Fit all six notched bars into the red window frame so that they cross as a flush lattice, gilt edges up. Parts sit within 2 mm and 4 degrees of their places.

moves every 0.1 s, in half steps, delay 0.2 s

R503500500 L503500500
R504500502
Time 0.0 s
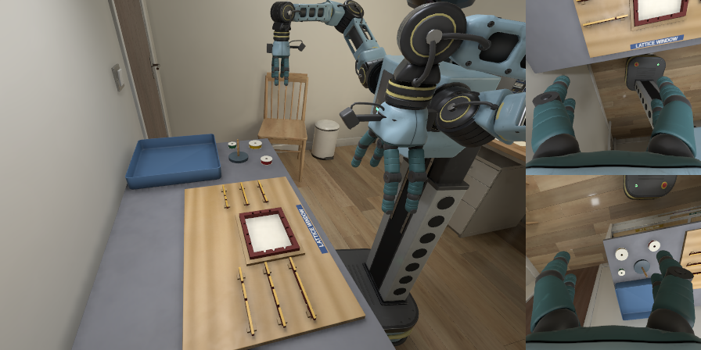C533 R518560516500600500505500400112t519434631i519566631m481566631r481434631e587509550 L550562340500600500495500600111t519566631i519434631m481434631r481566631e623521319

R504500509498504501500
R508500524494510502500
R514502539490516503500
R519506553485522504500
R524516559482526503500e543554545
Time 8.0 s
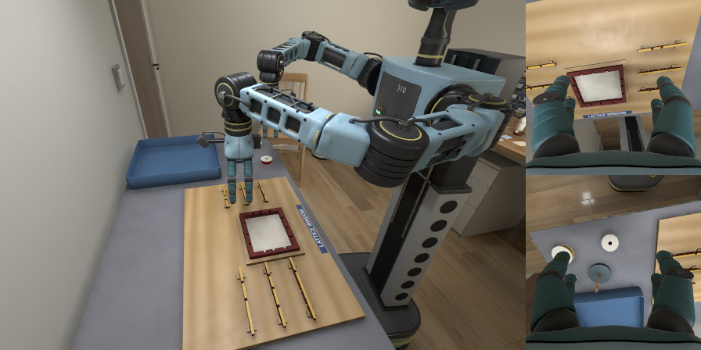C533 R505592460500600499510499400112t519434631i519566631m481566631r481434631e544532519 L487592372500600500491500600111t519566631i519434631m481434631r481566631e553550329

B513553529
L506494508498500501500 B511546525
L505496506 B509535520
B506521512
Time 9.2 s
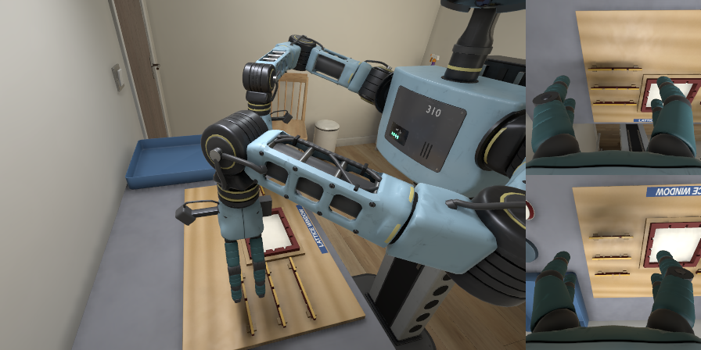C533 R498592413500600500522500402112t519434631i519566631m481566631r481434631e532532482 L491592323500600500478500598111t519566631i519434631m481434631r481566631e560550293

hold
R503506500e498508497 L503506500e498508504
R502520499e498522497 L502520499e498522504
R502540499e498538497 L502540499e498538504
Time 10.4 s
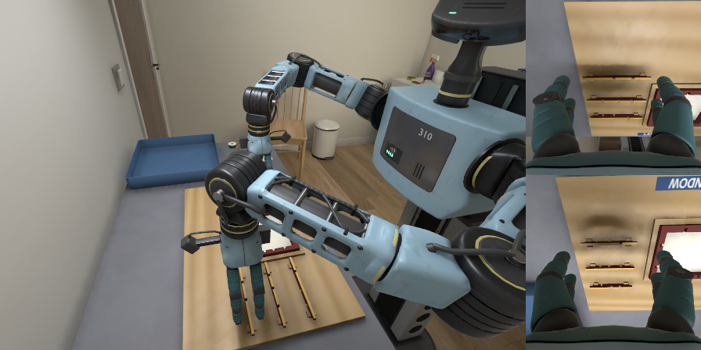C533 R498607413500600500522500402112t519434631i519566631m481566631r481434631e532546482 L491607323500600500478500598111t519566631i519434631m481434631r481566631e560564293

hold
hold
R501500502500498500500t500508500i500492500m500492500r500508500 L504500502500512500500t500492500i500508500m500508500r500492500
R501500502500496500500t500512500i500488500m500488500r500512500 L505502506500530503500t500488500i500512500m500512500r500488500
R501502504500490500500t500511500i500489500m500489500r500511500 L508504511501558504500t500489500i500512500m500512500r500488500
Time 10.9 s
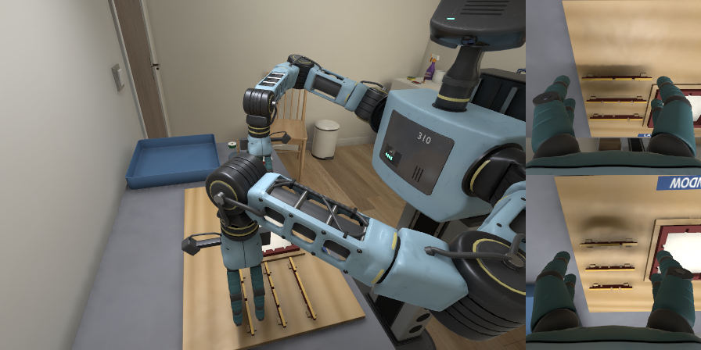C533 R498607413500600500522500402112t519434631i519566631m481566631r481434631e532547481 L491607323500600500478500598111t519566631i519434631m481434631r481566631e560565293

R502502506501486502500t500511499i500489499m500489499r500511499 L512504516500582507500t500489500i500511500m500511500r500489500
R502502509500480503500t500511500i500489500m500489500r500511500 L517506520502602509500t500489500i500511500m500511500r500489500
R501502512500476503500t500511500i500489500m500489500r500511500 L521506522503614508500t500489500i500511500m500511500r500489500
R500502513498470501500t500512500i500488500m500488500r500512500 L525508521503620508500t500489500i500511500m500511500r500489500e514506482
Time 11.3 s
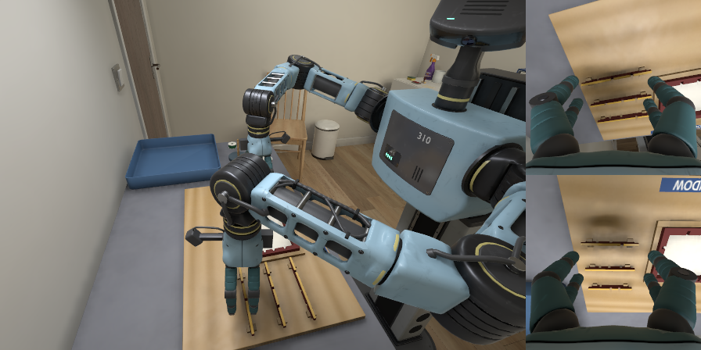C533 R498608413500600500527500404085t519450631i519551631m481551631r481449631e532547482 L492608325498600500512500599085t519550631i519449631m481449631r481551631e562566291

R499504516498466501500t500512500i500489500m500489500r500511500 L527508520505624506500t500489500i500511500m500511500r500489500
R497504517500460503500t500512500i500489500m500489500r500511500 L529508516508624507500t500489500i500511500m500511500r500489500
R496504518500458503500t500512500i500488500m500488500r500512500 L531508515508624504500t500488500i500511500m500511500r500489500
R496504518500454503500t500507500i500488500m500488500r500512500 L533508511510624503500t500489500i500512500m500512500r500488500
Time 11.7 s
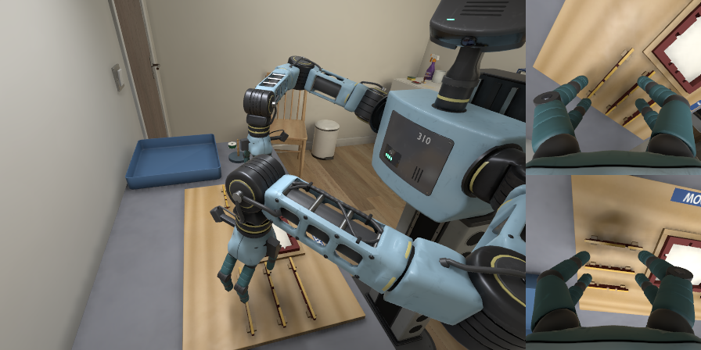C533 R498608415499600499541500409060t519463631i519539631m481539631r481461631e533549484 L495609328495600504565500576061t519538631i519460631m481460631r481540631e564567288

R497506520498454501500t500505500i500495500m500495500r500505500 L533508508510624503500t500494500i500511500m500511500r500489500e510508490
R497506520498454501500t500504500i500494500m500494500r500506500 L534506505510624500500t500496500i500506500m500506500r500494500e510506493
R496506518498454501500t500504499i500494499m500494499r500506499 L534508502509624498500t500496499i500504499m500504499r500496499e502504499
R494504519500452503500t500509497i500486496m500486496r500514496 L532508499509624496500t500499499e498506504
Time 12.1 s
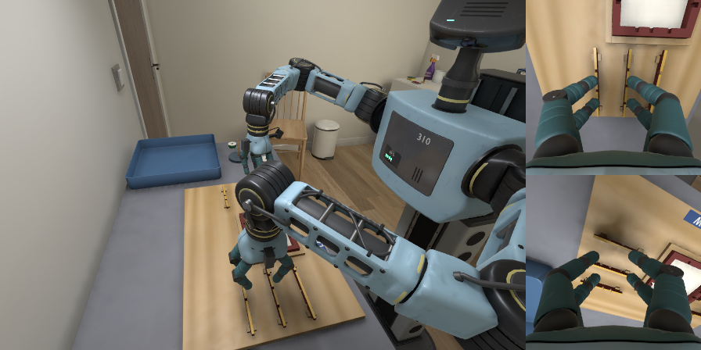C533 R497609418498600498564500423036t519475631i519527632m481527632r481473632e534550487 L500611330499599512600500508034t519525632i519474632m481474632r481526632e567569285

R494506519500452503500t500501500i500498500m500498500r500501500 L529508496509624496500e493506508
R493504518498454501500t500498501 L528506494508626494500t500501500e485500514
R495504516498454501500 L527508493507626492500
R495504516497454502500e507508512 L523506491506626491500
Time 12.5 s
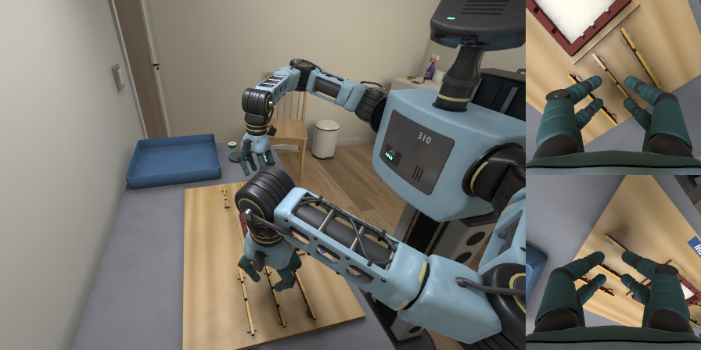C533 R496610421498600497580500441021t519481630i519518630m481518630r481482630e535551489 L505612330509599514586500450029t519523631i519477631m481477631r481523631e567570285

R495504516497452502500t500499500r500499500e504502509 L520506490506624491500e479482518
R494504515498454501500i500501500m500501500 L517508490503624490500e480466520
R494506515498454501500e500500500 L516508491501624492500e483462520
R492504513498454501500e502508506 L512508489498624491500e484458522
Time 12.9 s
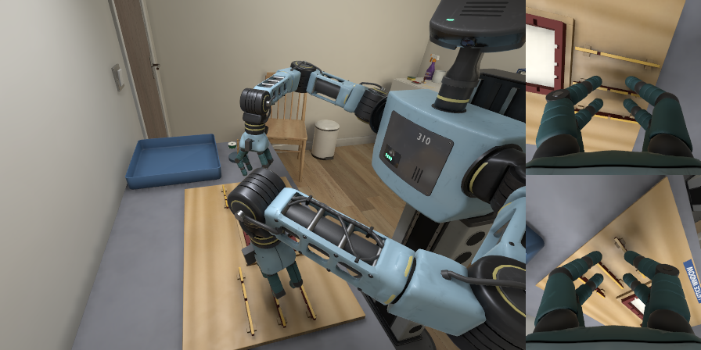C533 R494611424498600495593500464029t519477631i519522631m481522631r481477631e537553491 L509613328521598507533500406030t519523631i519477631m481477631r481523631e564569288

R492504513496454501500e502510506 L510506490497624490500e487468520
R492504513497456500500 L508506491496624491500e491466514
R494504512497458500500 L508508494494624492500e492466513
R496504511498464501500 L506508495492620493500
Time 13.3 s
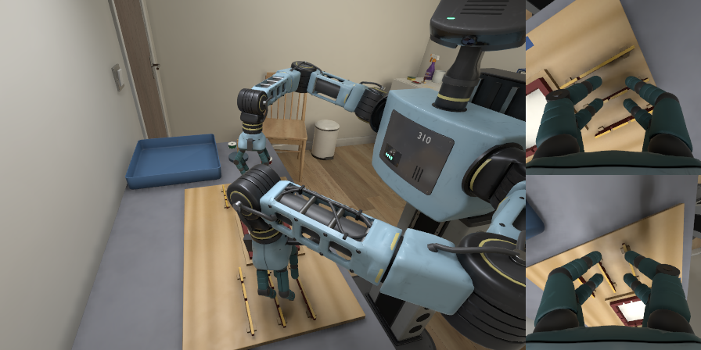C533 R493612426499600493599500489030t519477631i519523631m481523631r481477631e537554492 L511615326525596491465500406030t519523631i519477631m481477631r481523631e562563291

R496502508498468501500 L505506496494612495500
R498502507498474501500 L503504498495590496500
R498502504500478500500 L502502499496566498500
R500502503500484500500 L502502499497540500500
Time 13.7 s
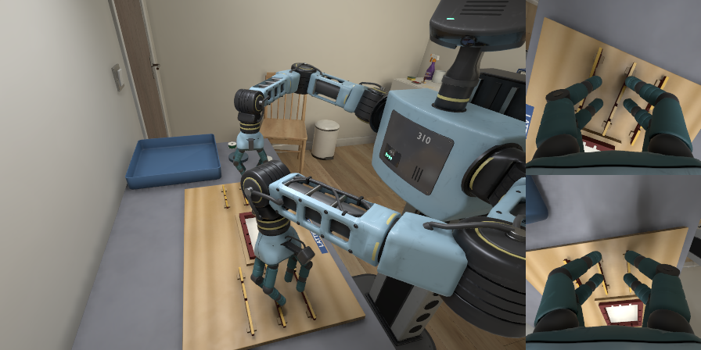C533 R491613428501600492599500513030t519477631i519523631m481523631r481477631e538555493 L511616325514595471411500455030t519523631i519477631m481477631r481523631e562558291

R500500503500490500500
hold
hold
hold
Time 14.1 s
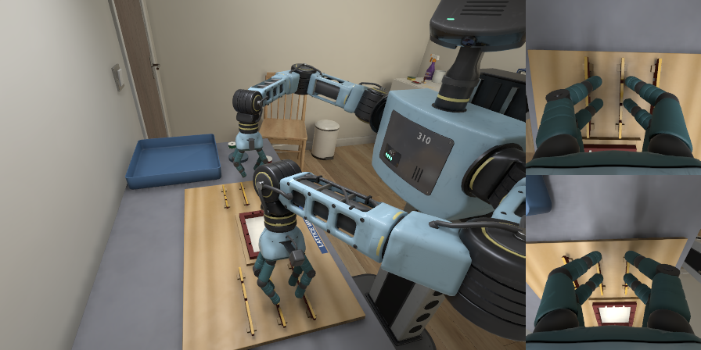C533 R491613429502600492598500522030t519477631i519523631m481523631r481477631e538555493 L511617325508594467403500477030t519523631i519477631m481477631r481523631e562558291

hold
hold
hold
R502498496
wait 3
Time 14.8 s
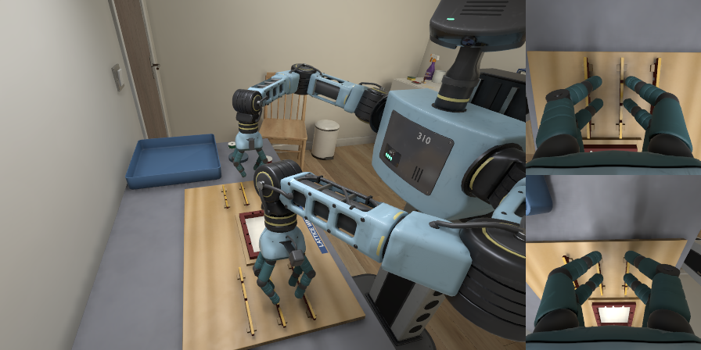C533 R491613428502600492598500522030t519477631i519523631m481523631r481477631e538555493 L511617325508594467403500477030t519523631i519477631m481477631r481523631e562558291

hold
L493508498t500496500i500504500m500504500r500496500
L485516496
L482522496t500496500i500504500m500504500r500496500
L485524496t500496500i500504500m500504500r500496500
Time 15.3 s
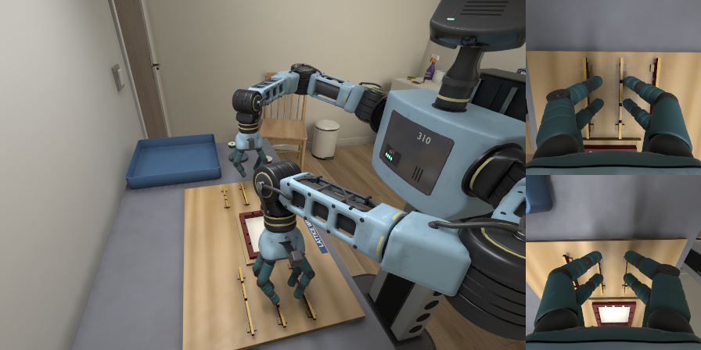C533 R491613428502600492598500522030t519477631i519523631m481523631r481477631e537555493 L510617325508594467403500477026t519521631i519479631m481479631r481521631e562558291

L490520497500500500500t500496500i500504500m500504500r500496500
L496516498t500496500i500504500m500504500r500496500
Lt500496500i500504500m500504500r500496500
L502506499t500496500i500504500m500504500r500496500
